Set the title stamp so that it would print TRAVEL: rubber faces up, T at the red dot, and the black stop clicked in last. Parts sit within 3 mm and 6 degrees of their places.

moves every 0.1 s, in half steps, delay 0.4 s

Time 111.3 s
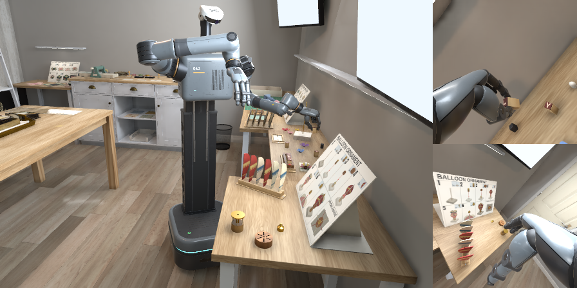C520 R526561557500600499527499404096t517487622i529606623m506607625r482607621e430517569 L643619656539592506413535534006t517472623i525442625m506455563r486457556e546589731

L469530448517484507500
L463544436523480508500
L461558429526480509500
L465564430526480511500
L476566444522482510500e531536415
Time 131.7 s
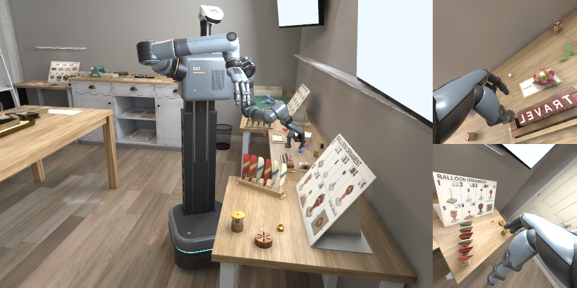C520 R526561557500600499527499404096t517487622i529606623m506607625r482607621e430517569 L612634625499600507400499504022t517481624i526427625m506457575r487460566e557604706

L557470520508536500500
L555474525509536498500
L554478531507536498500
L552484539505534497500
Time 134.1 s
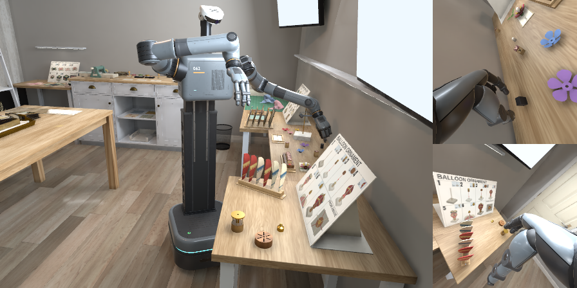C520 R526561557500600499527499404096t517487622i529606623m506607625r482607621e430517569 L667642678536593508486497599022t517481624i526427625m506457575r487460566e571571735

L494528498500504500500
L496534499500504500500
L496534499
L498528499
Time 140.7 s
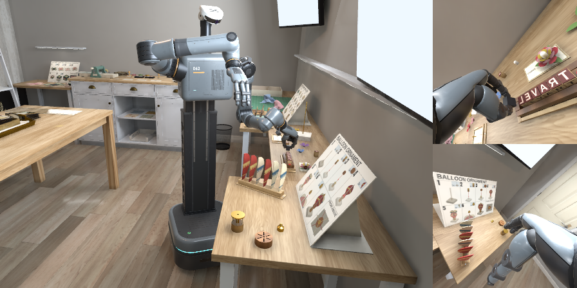C520 R526561557500600499527499404096t517487622i529606623m506607625r482607621e430517569 L601638629501594535401505488005t517469623i525439625m506455564r486457556e545611691

L505506504498486506500
L505510504498490506500
L502510501
L500510500
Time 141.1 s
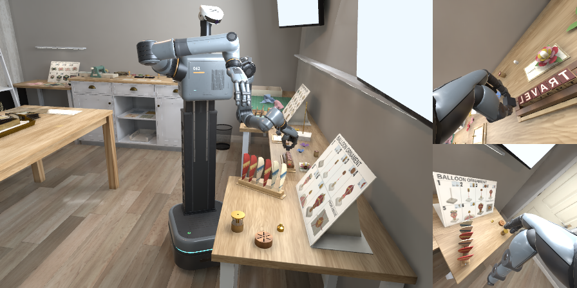C520 R526561557500600499527499404096t517487622i529606623m506607625r482607621e430517569 L601638629498594535401504485005t517469623i525439625m506455564r486457556e544612690

L500510500
L500512500
L500512500
L500512500
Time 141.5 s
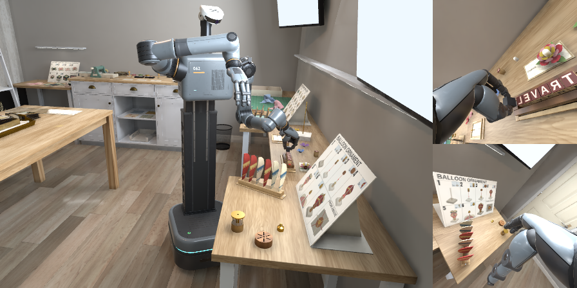C520 R526561557500600499527499404096t517487622i529606623m506607625r482607621e430517569 L601640629494594534402501481005t517469623i525439625m506455564r486457556e544612689

L500510500
L500510500
L500510500
L500510500
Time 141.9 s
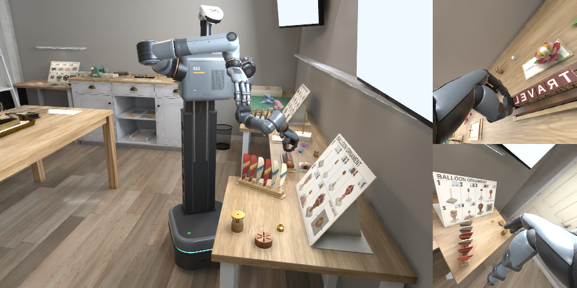C520 R526561557500600499527499404096t517487622i529606623m506607625r482607621e430517569 L601642629494594534402501481005t517469623i525439625m506455564r486457556e543612689

L500500500
L499498502
hold
hold
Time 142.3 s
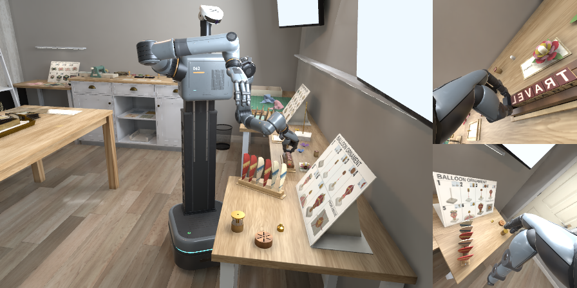C520 R526561557500600499527499404096t517487622i529606623m506607625r482607621e430517569 L601644629495594534402501481005t517469623i525439625m506455564r486457556e543612689

hold
hold
L500496500
L500494500
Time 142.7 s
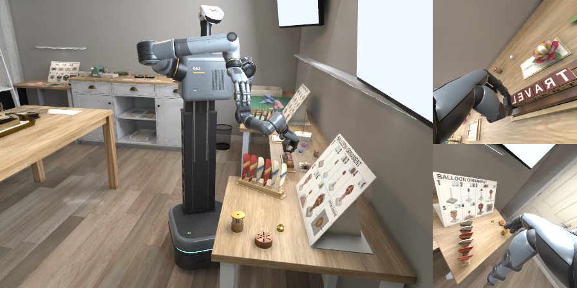C520 R526561557500600499527499404096t517487622i529606623m506607625r482607621e430517569 L601644629494594534402501481005t517469623i525439625m506455564r486457556e543612689

hold
L500498500
L500498500
hold
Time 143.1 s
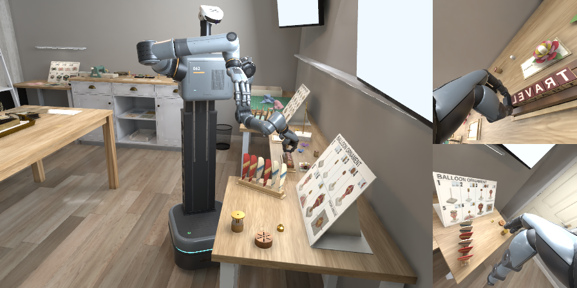C520 R526561557500600499527499404096t517487622i529606623m506607625r482607621e430517569 L601643629494594534402501481005t517469623i525439625m506455564r486457556e543612689

L500498500
L500486500498500499500
L501474502496500501500
L501472502
L499478502498502501500
L500488500
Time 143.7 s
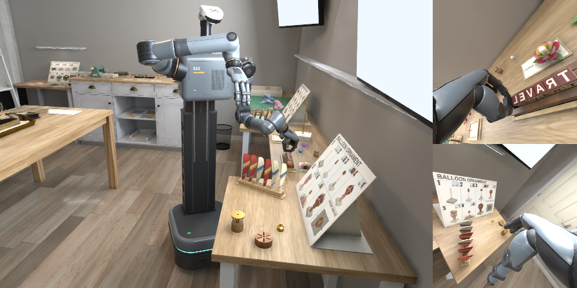C520 R526561557500600499527499404096t517487622i529606623m506607625r482607621e430517569 L601643629494594534402501481005t517469623i525439625m506455564r486457556e543612689

L500496500
hold
hold
L500502500498498499500
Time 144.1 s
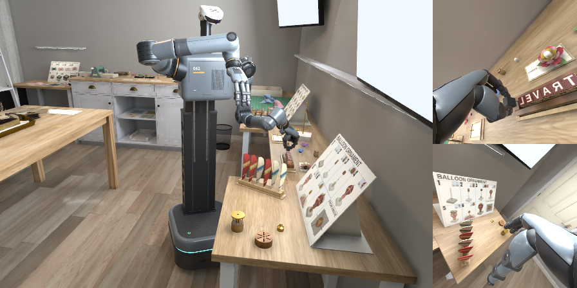C520 R526561557500600499527499404096t517487622i529606623m506607625r482607621e430517569 L601637629494595532402500481005t517469623i525439625m506455564r486457556e543612689

L500506500498496501500
L499510502497496503500
L500512500
L500512500
L500510500
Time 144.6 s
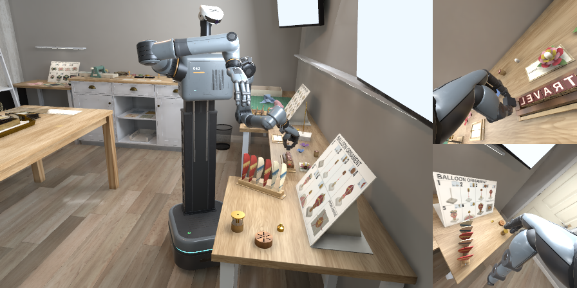C520 R526561557500600499527499404096t517487622i529606623m506607625r482607621e430517569 L601637629494595531402500481005t517469623i525439625m506455564r486457556e543612689

L499510502
L500512500
L500512500
L500510500
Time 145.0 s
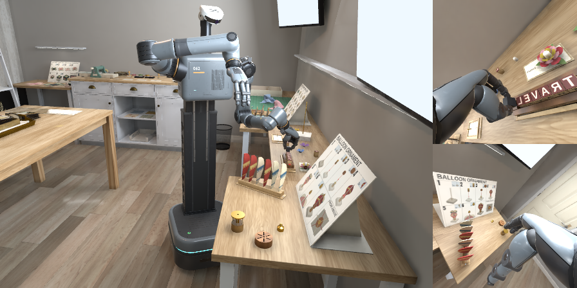C520 R526561557500600499527499404096t517487622i529606623m506607625r482607621e430517569 L601640629492595530402498479005t517469623i525439625m506455564r486457556e542612689

L500510500
L500510500
L500510500
L500510500
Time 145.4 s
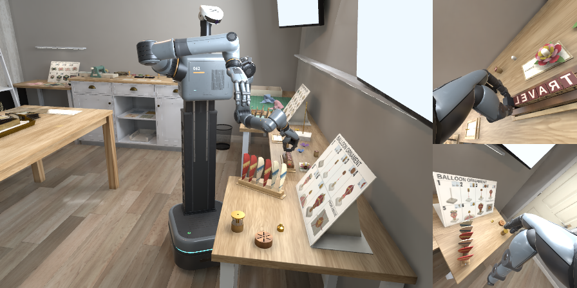C520 R526561557500600499527499404096t517487622i529606623m506607625r482607621e430517569 L601642629492595530402498479005t517469623i525439625m506455564r486457556e542612689

L499512502
L499512502
L500500500
hold
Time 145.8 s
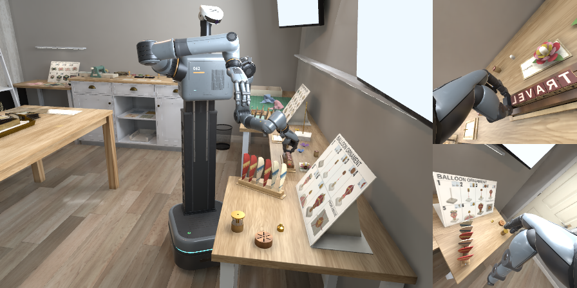C520 R526561557500600499527499404096t517487622i529606623m506607625r482607621e430517569 L601644629492595530402498479005t517469623i525439625m506455564r486457556e541612689

L502500501
hold
hold
hold
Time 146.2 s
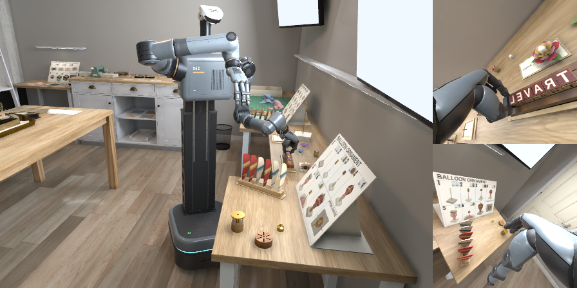C520 R526561557500600499527499404096t517487622i529606623m506607625r482607621e430517569 L601645629492595530402499479005t516469623i525440625m506455564r486457556e541612689

L501492502
L501486502
L500490500
hold
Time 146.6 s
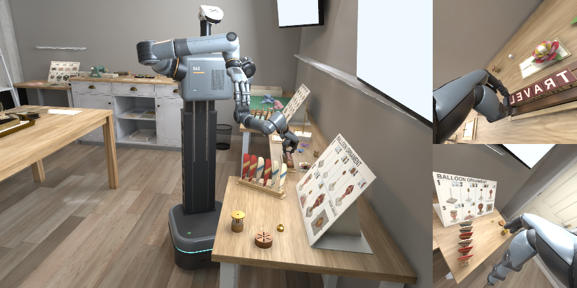C520 R526561557500600499527499404096t517487622i529606623m506607625r482607621e430517569 L601645629492595530402498479005t516470623i525440625m506455564r486457556e541612689

hold
hold
L500486500502500501500
L499472502
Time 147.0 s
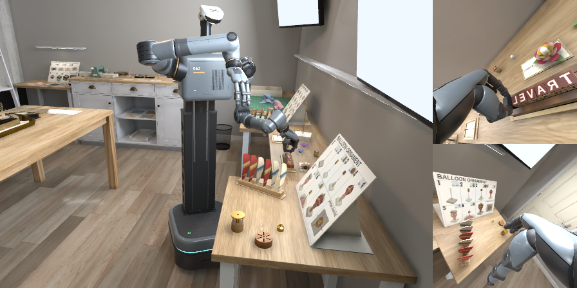C520 R526561557500600499527499404096t517487622i529606623m506607625r482607621e430517569 L601643629492595530402498479005t516469623i525440625m506455564r486457556e541612689

L499470502504500501500
L500476500
hold
L500496500
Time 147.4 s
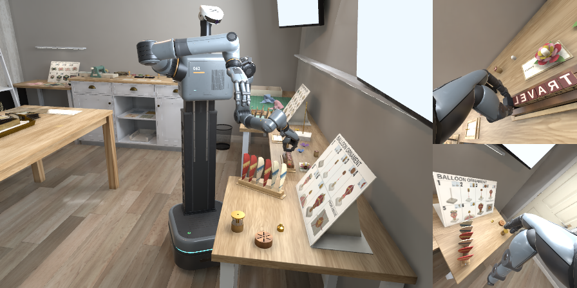C520 R526561557500600499527499404096t517487622i529606623m506607625r482607621e430517569 L601641629492595531402498479005t517469623i525440625m506455564r486457556e542612689

hold
hold
hold
L502504501498498499500
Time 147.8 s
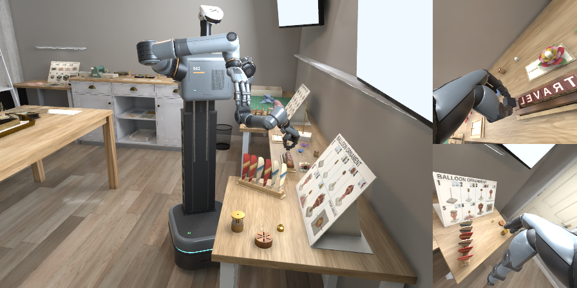C520 R526561557500600499527499404096t517487622i529606623m506607625r482607621e430517569 L601637629492594532402498479005t517469623i525440625m506455564r486457556e542612687

L504508499
L504512501498500499500
L502512501
L500512500
L498510499
L498510499
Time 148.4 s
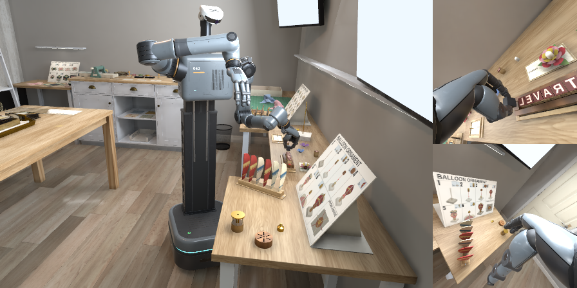C520 R526561557500600499527499404096t517487622i529606623m506607625r482607621e430517569 L602638629492595531402498478005t517469623i525440625m506455564r486457556e542612687

L500512500
L500512500
L500510500
L500510500
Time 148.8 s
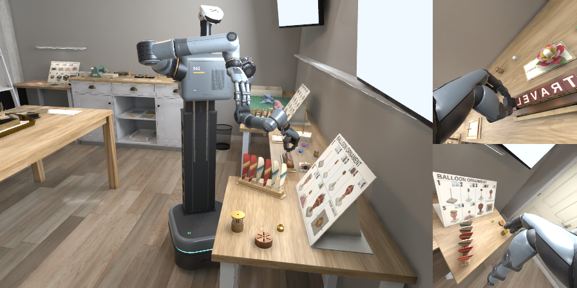C520 R526561557500600499527499404096t517487622i529606623m506607625r482607621e430517569 L602641629492595531402498479005t517469623i525440625m506455564r486457556e542612688

L500510500
L500510500
L500498500
hold
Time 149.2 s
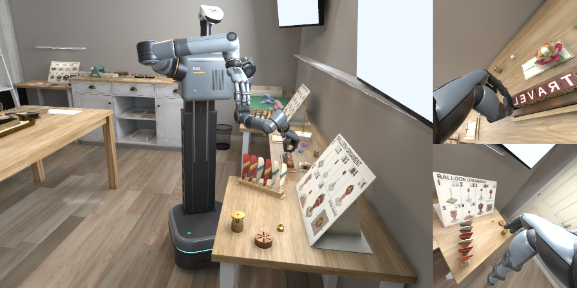C520 R526561557500600499527499404096t517487622i529606623m506607625r482607621e430517569 L602643629492595530402498479005t517469623i525440625m506455564r486457556e541612688

hold
hold
L499500502
hold
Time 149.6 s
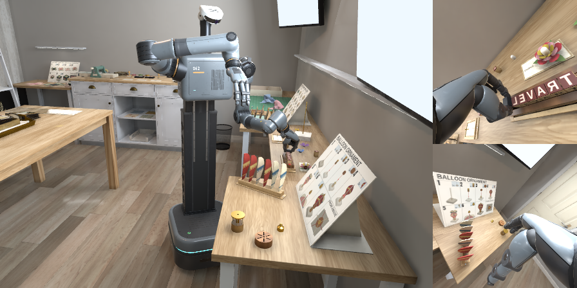C520 R526561557500600499527499404096t517487622i529606623m506607625r482607621e430517569 L602643629492595530402499479005t516469623i525440625m506455564r486457556e541612688

hold
L500498500
L500496500
hold
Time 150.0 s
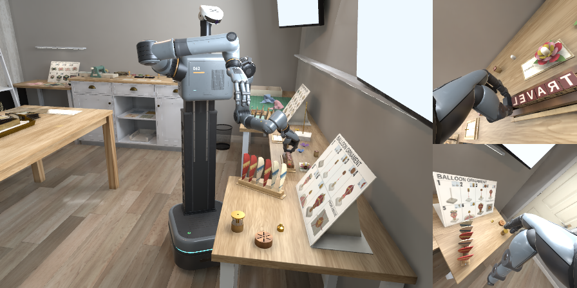C520 R526561557500600499527499404096t517487622i529606623m506607625r482607621e430517569 L602644629492595530402498479005t517470623i525440625m506455564r486457556e541612688

hold
hold
L496500499
L492500498
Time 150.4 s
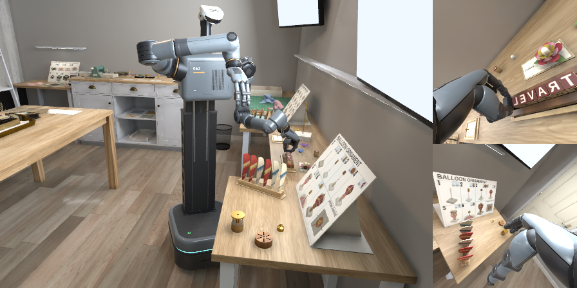C520 R526561557500600499527499404096t517487622i529606623m506607625r482607621e430517569 L602643629492595530402498479005t517469623i525440625m506455564r486457556e541612688

hold
hold
hold
L500502500
L500504500
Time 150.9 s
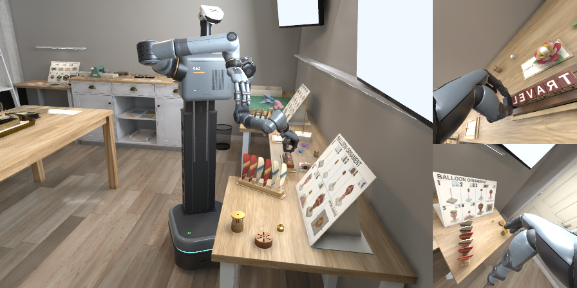C520 R526561557500600499527499404096t517487622i529606623m506607625r482607621e430517569 L601643629492595530402498479005t517469623i525440625m506455564r486457556e541612688

L500506500
L500506500
L500508500
L500508500
L499508502
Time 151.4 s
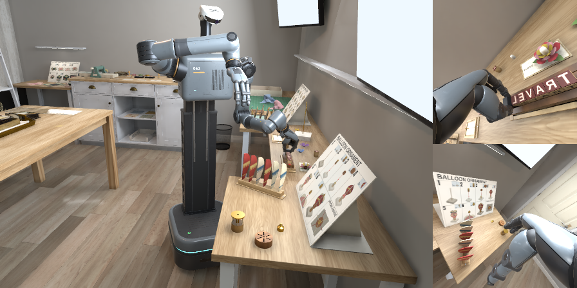C520 R526561557500600499527499404096t517487622i529606623m506607625r482607621e430517569 L601644629492595530402498479005t517469623i525440625m506455564r486457556e540612688

L499508502
L500500500
hold
hold
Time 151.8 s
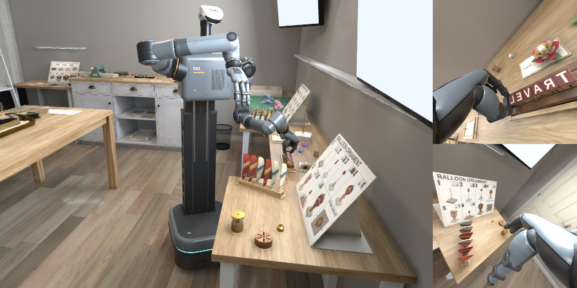C520 R526561557500600499527499404096t517487622i529606623m506607625r482607621e430517569 L601645629492595530402499479005t517470624i525440625m506455564r486457556e540612689

hold
hold
hold
Lt502490497i499510496
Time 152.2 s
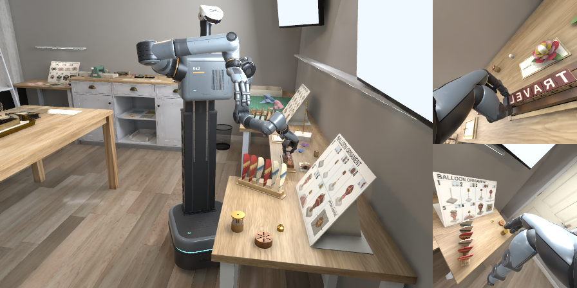C520 R526561557500600499527499404096t517487622i529606623m506607625r482607621e430517569 L601645629492595530402499479005t517470624i525440625m506455564r486457556e540612688

Lt501496499i500504499
Lt500501500i500499500
L499500502t500501500
Lt500501500i500498500
Lt500502500i500498500
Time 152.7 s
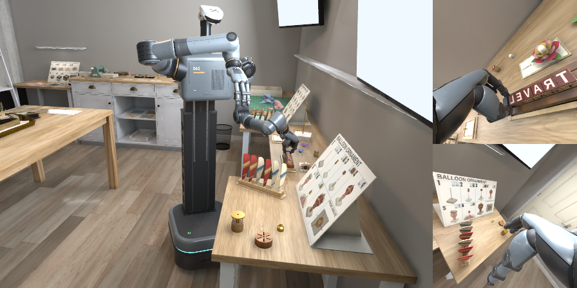C520 R526561557500600499527499404096t517487622i529606623m506607625r482607621e430517569 L601645629492595530402498479005t516470623i525440625m506455564r486457556e540612688

Lt501505500i501494500m500500501r500500501
Lt501510500i501487500m500501505r500501505
Lt500507500i501486500m500502507r500503506
Lt500504500i501488500m500501507r500502507
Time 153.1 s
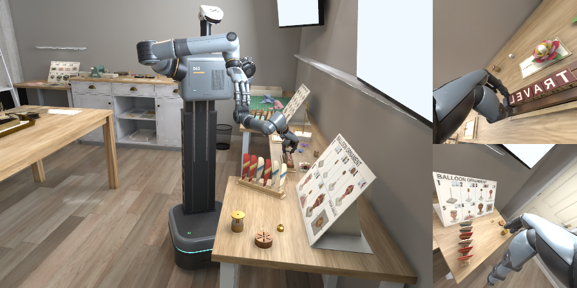C520 R526561557500600499527499404096t517487622i529606623m506607625r482607621e430517569 L601645629492595530402498479009t516472624i525438625m506455564r486457556e540612689

Li500498500m500500506r500501505
Li500503500m500499504r500500504
hold
hold
